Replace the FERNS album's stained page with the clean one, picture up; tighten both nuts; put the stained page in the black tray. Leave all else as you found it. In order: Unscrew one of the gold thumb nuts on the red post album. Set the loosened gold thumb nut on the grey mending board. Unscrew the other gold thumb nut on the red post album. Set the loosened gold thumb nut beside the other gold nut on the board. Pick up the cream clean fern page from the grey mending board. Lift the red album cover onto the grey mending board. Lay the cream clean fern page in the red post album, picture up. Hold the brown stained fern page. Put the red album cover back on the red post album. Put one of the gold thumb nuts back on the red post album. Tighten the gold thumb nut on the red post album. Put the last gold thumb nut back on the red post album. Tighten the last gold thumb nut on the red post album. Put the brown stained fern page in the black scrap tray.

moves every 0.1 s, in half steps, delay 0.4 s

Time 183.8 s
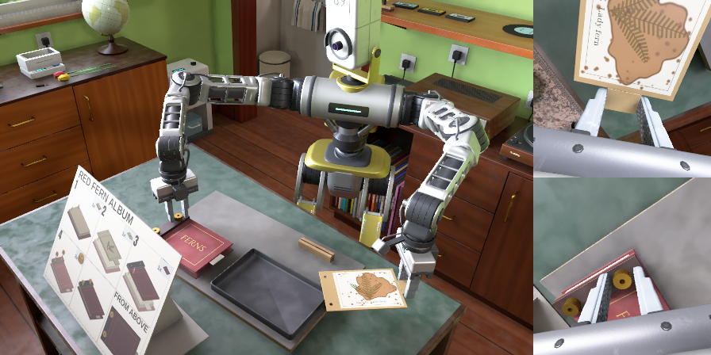C533 R442704512500600500586500552030e442640584 L579698442500600500495500600039e619635502

R471426522 L583508483500520500500
R461426530 L563504488500516500500
R459432530 L540502493500510500500
R468450525 L518502496
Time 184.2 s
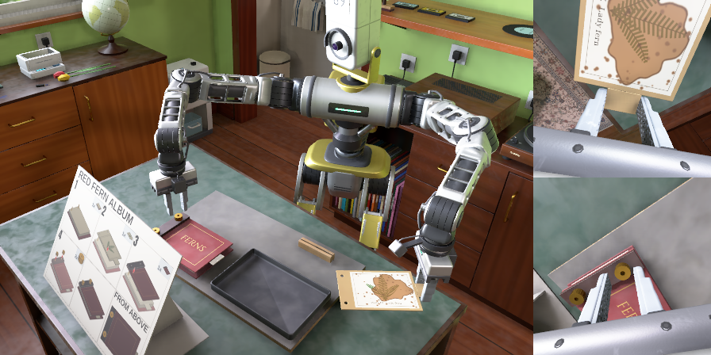C533 R441695513500600500585501552056e442638586 L592699439500600500507500600039e628636502

R480468517 L504500499500502500500
R492486507 L500500500
hold
R499500498
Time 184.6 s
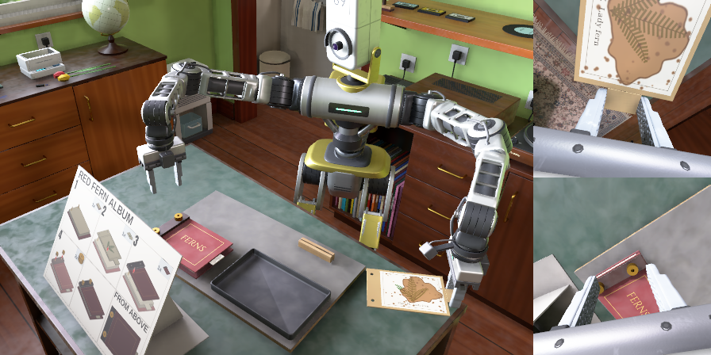C533 R433679519500600499586500552060e442635590 L604700437500600500517500599039e633637503

hold
R500500500 B500500499
B500500492
B500500480
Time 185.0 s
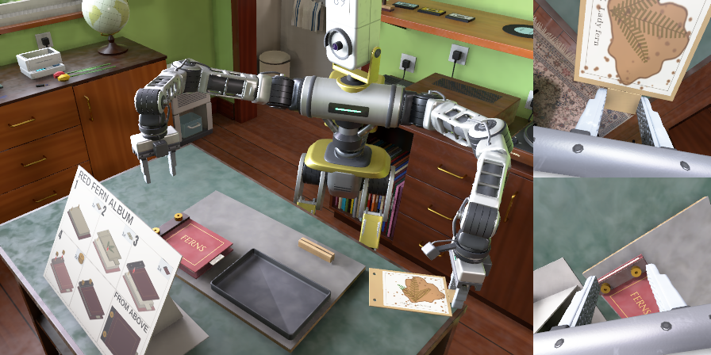C533 R431677521500600500586500552060e442635591 L605700437500600500518500598039e633637503

R499500503 L496498499 B500500465
B500500452
B500500442
R498500501 L498500501 B500500435
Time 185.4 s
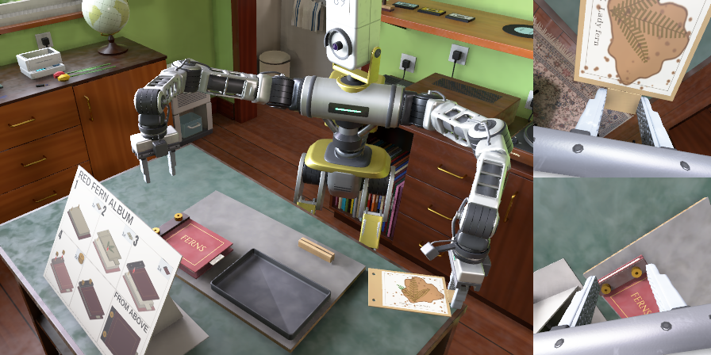C533 R430676523500600500586500550060e441635594 L602700437500600500519500598039e631637501

R499500503500502500500 B500500431
B500500429
B500500431
B500500436
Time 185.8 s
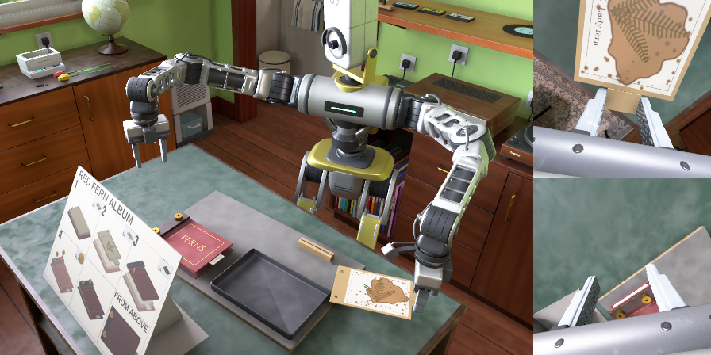C533 R419676546500600500593500536060e442635617 L575700434500600500534500594039e612637492

B500500444
B500500454
R501500497 L502500499 B500500467
B500500481
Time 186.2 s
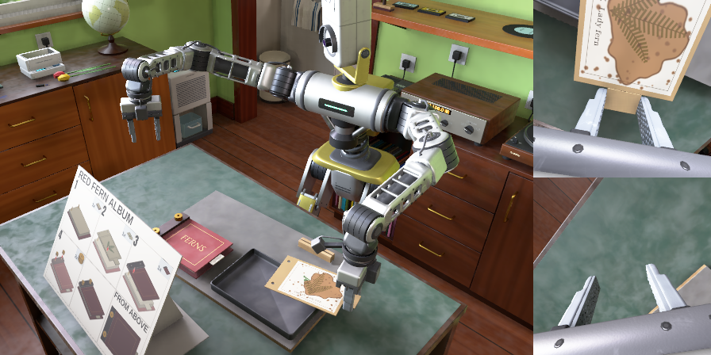C533 R411677579500600500599500515060e448635643 L539700436500600500554500584039e588638486

R501500496 L503500497
R499500496500498500500
R499500498 L502500499
hold
